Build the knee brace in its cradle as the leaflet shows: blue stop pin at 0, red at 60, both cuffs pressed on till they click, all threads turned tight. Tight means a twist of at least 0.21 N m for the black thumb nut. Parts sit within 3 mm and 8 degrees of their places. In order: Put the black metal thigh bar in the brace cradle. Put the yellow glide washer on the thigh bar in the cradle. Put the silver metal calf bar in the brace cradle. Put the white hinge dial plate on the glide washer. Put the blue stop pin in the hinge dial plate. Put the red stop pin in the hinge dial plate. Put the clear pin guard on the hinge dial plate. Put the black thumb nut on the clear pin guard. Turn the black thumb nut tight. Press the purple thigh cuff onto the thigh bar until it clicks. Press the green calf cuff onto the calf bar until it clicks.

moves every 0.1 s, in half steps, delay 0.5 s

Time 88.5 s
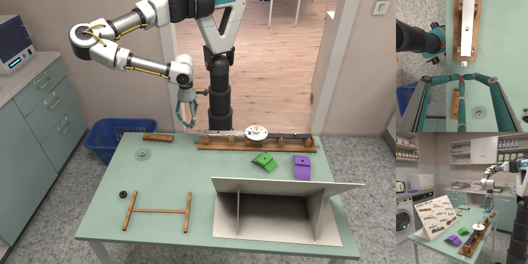C539 R479691493500600500446500416007t500488699i507504699m491505699e399584483

R663488509499470497500
R661490508499470497500
R657494508499472497500
R641506509501476498500
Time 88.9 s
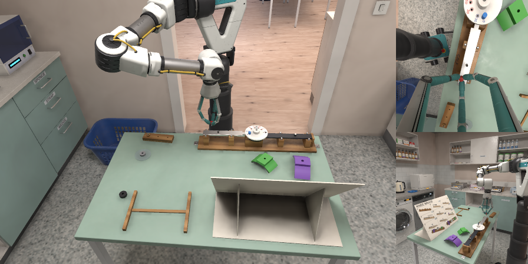C539 R507686491499600500464500407007t500488699i507504699m491505699e426586461

R618518508500482500500
R582532506
R552540504499494497500
R524532504
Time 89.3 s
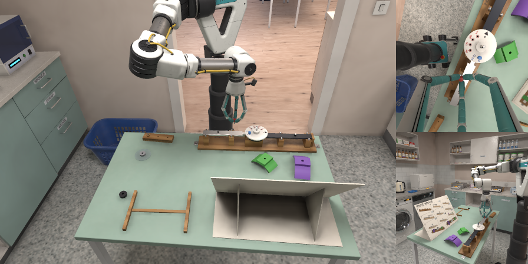C539 R532685491499600500480500402007t500488699i507504699m491505699e455588451

R510518502499498497500
hold
hold
hold
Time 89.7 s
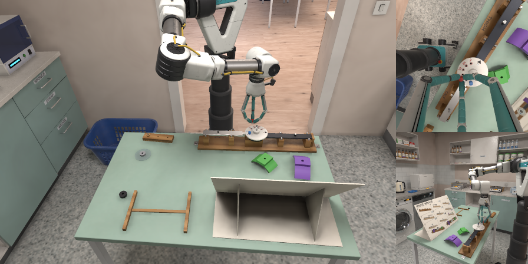C539 R551688492499600500489500401007t500488699i507504699m491505699e476592450

hold
hold
hold
hold
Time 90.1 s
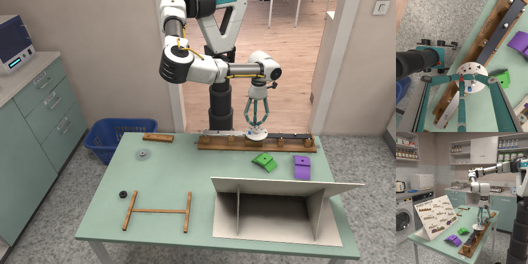C539 R553691492500600500491500400007t500488699i507504699m491505699e478594450

R501504503
R500508504
R500512504
R500512504
R501510503i491493496m509493496
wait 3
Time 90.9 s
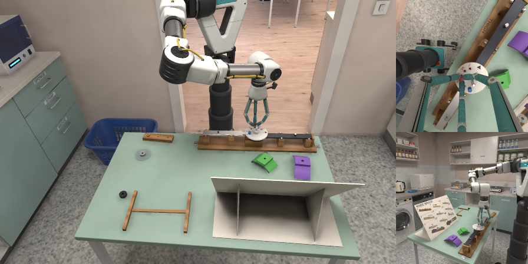C539 R552692492500600500490500400007t500488699i507504699m491505699e478595450

hold
hold
hold
R501502503
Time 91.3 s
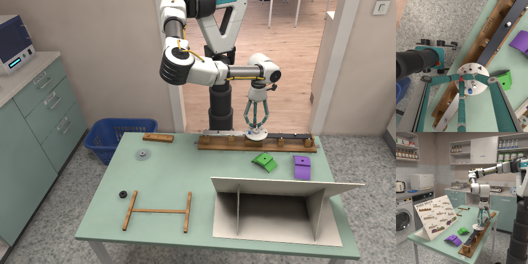C539 R552694492500600500490500400007t500488699i507504699m491504699e478596451

R501506503
R500510504
R500510504
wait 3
R501500503
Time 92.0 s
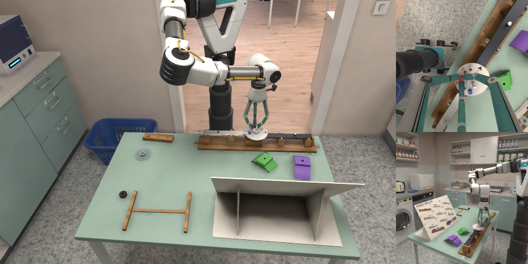C539 R552695492500600500490500400007t500488699i507504699m491504699e478596451

hold
hold
hold
Rt500506498i493495497m506496497
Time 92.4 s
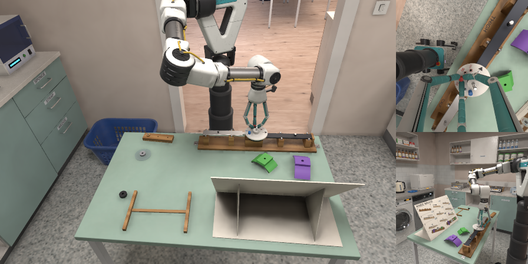C539 R552696492500600500490500400007t500488699i507504699m491504699e479597451

Rt500502499i498498499m502498499
Rt500499500i501500500m499500500
Rt500499500i501501500m499500500
Rt500498500i502501500m498501500
Rt500497500i502501500m498501500
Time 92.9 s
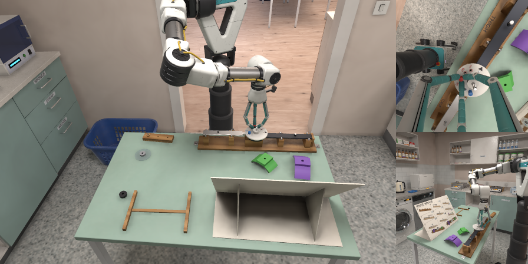C539 R552696492500600500491500400007t500488699i507504699m491504699e479597451

Rt500496500i503502500m497502500
Rt500499500
Ri502501500
hold
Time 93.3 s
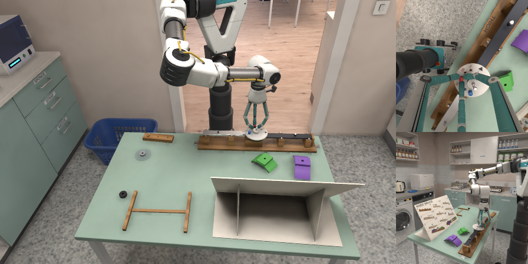C539 R552696492500600500490500400010t500487699i509505699m490505699e479597451

hold
hold
R501494503
R501488503
R501466503i502501500m499501500e498474495
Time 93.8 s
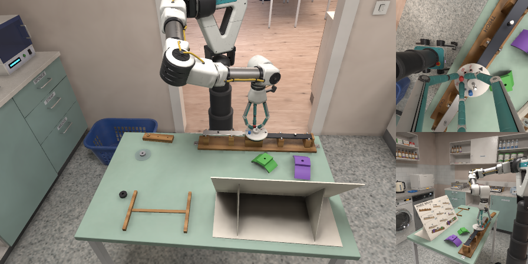C539 R552696492500600500490500400017t500484699i512506699m487507699e479597451

R500446500500502500500t500497500i504503500m497502500
R486432486499506502500t500491500i509505500m492505500
R467432469499514502500t500489500i510506500m491506500
R436440445499524502500
R407454427500534500500
R383468417500540500500
R371480414500544500500
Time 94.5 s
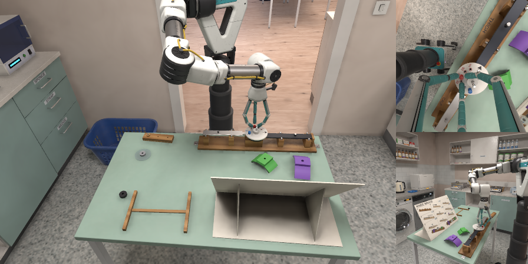C539 R552693492500600500490500400018t500484699i513507699m486507699e479594450

R362488419500546500500
R359492427501546503500
R354496433501544503500e333482565
R351498441499544502500e341480577
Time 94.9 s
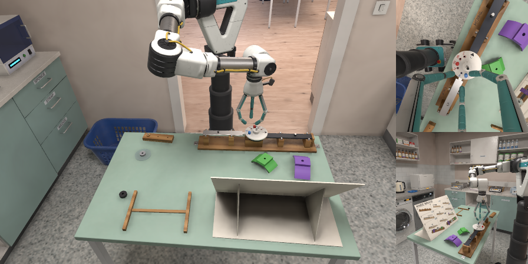C539 R544683485500600500480500402041t500473699i524513699m477514699e467587449

R347500450499544502500e342482590
R346502458499542502500e348486602
R344504468499542502500e359486611
R343506476499542502500
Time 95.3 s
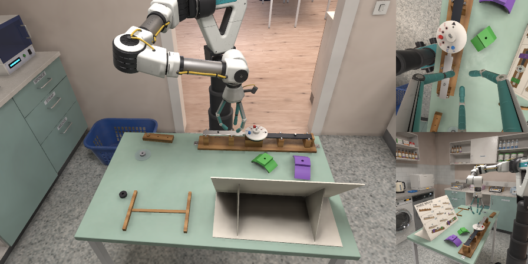C539 R523680471500600500457500410042t500473699i524514699m476514699e439584455

R340508488499542502500
R339510496499542502500
R339514507499542502500
R340516516499542502500
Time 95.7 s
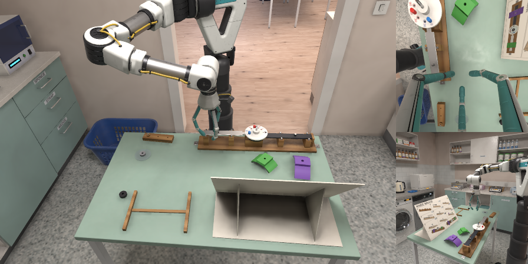C539 R499680462500600500436500423042t500473699i524514699m476514699e415581468

R342522526499544502500
R344526533500544500500
R349536542500544500500e451488644
R355546548499542502500e461490631
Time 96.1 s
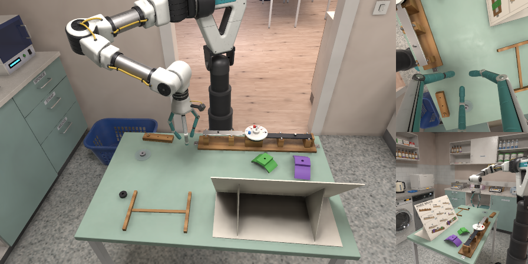C539 R473682459500600500420500439042t500473699i524514699m476514699e395580487

R373566556499540502500
R397582557499536502500
R434588551499528502500
R467582538499520502500
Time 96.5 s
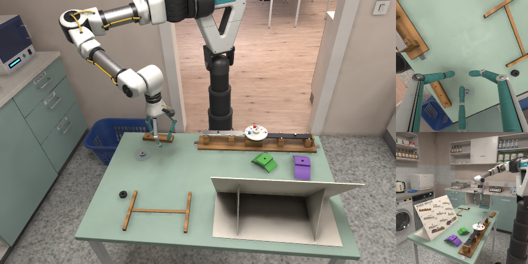C539 R448686462500600500408500460042t500473699i524514699m476514699e382578510

R489556526
hold
hold
hold
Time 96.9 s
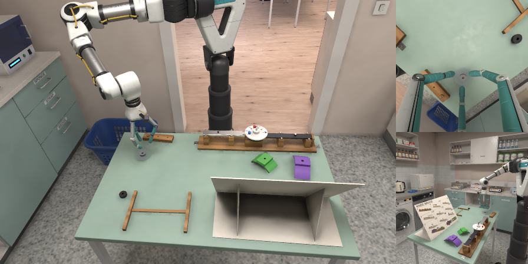C539 R427695470500600501402500481042t500473699i524514699m476514699e377577528

hold
hold
hold
hold
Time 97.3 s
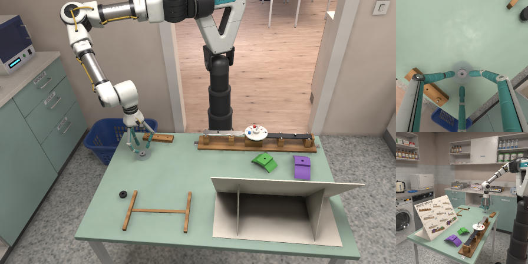C539 R422706475499600500401499490042t500473699i524514699m476514699e377576527

hold
hold
hold
R504498502
R504498500
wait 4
R502512501498500499500
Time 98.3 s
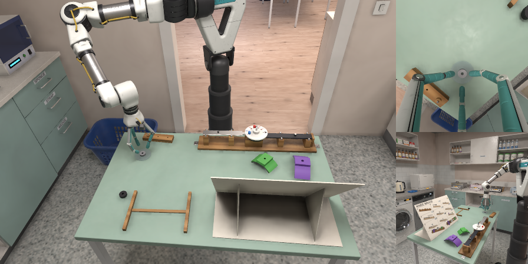C539 R422706475499600500401499490042t500473699i524514699m476514699e378576527

R500524500
R500534500499500497500
R501534498
R500530500
R502524501
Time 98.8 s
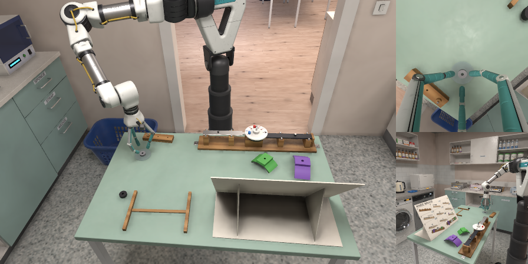C539 R422706475499600500401499490042t500473699i524514699m476514699e378577526

R501516503
hold
hold
Rt500501500i498499500m502499500
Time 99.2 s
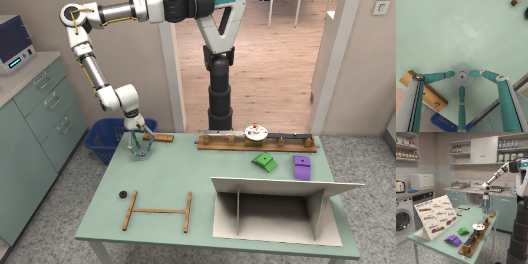C539 R422711475500600500401500490042t500473699i524514699m476514699e378577523

Rt500503500i496498500m504498500
hold
Rt500503500i496498500m503498500
Rt500503500i496498500m503498500
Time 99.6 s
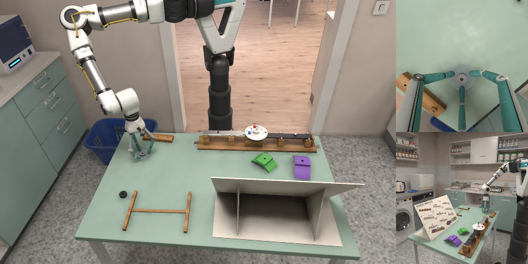C539 R422714475500600500401500490042t500473699i524514699m476514699e379578521

Rt500503501m503498501
Rt500503501i496498501m503498501
Rt500504500i497498500m504498500
Rt500505500i496497500m504497500
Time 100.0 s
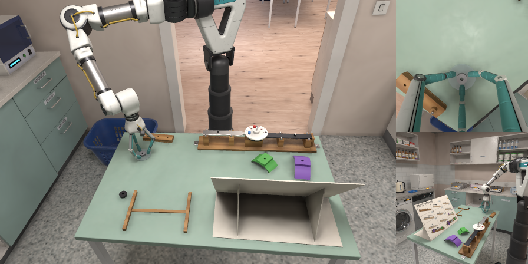C539 R422714475500600500401500490035t500475699i521512699m480512699e379578521

Rt500505500i499499500m505497500
Rt500503499i495497499m505497499
Rt500508497i488493496m511494496
Rt500513495i482489493m517490493
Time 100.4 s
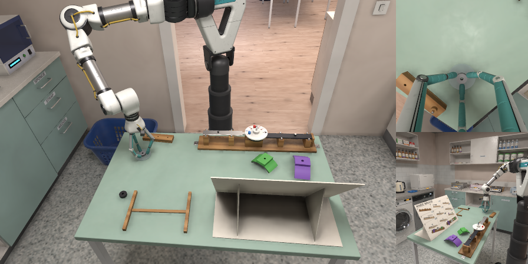C539 R422714475500600500401500490028t500479700i517510699m483510700e379578521

Rt500514495i482489493m517490493
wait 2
R509478495500498500500i483490493
R518456488500494500500
R549436475500486500500
R581428466500480500500
R611430457500472500500
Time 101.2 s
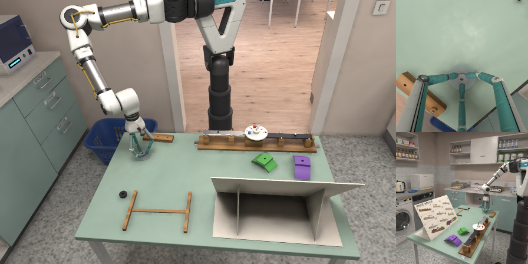C539 R422714475500600500401500490022t500482699i515509699m485509699e379578521

R629436454500468500500
R640444458500464500500
R647450463500464500500
R650456471499464502500
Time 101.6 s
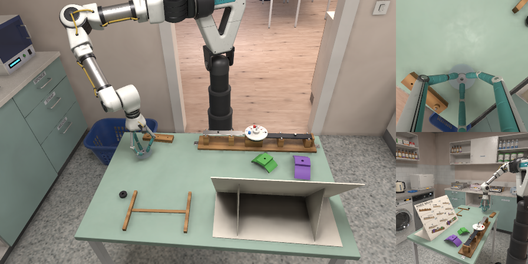C539 R426708472500600500401500486021t500482699i515509699m486509699e379577522

R653462476500462500500e570510377
R655464486500462500500
R655466492500462500500
R656468504500462500500
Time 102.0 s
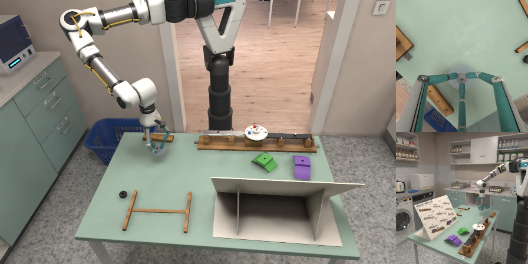C539 R445698465501600500405500469021t500482699i515509699m486509699e382579511

R655470512500462500500e610504390
R657470519500462500500
R654472525500460500500
R652472535500460500500
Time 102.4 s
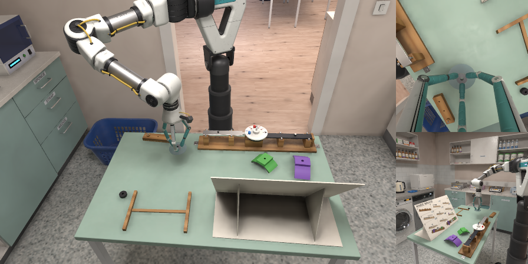C539 R469693460500600500413500450021t500482699i515509699m486509699e393582491

R651472543499460497500
R648474550499460497500t500512497i482490493m517490493e640502434
R648474557499460497500
R645476562500460500500
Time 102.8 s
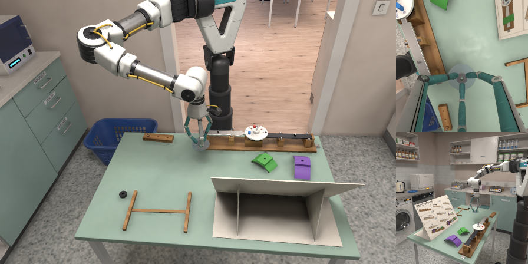C539 R494688461500600500426500433021t500482699i515509699m486509699e410582471

R643476568500460500500
R640482571500462500500
R633488572501464498500
R607506561501472498500
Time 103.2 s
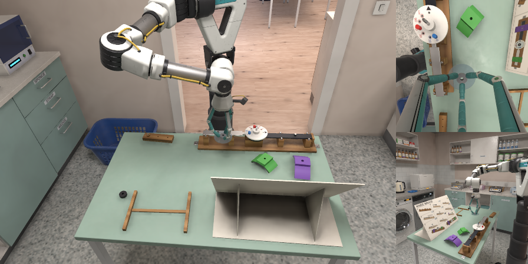C539 R518684467500600500442500418022t500482699i515509699m486509699e432583458

R576520546499480497500
R542522528498488499500
R520514515
hold
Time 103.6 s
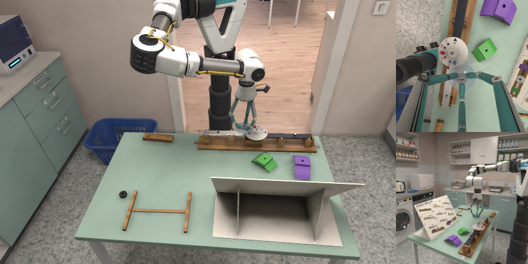C539 R540681476500600500461500408022t500482699i515509699m486509699e457584450

hold
hold
hold
hold
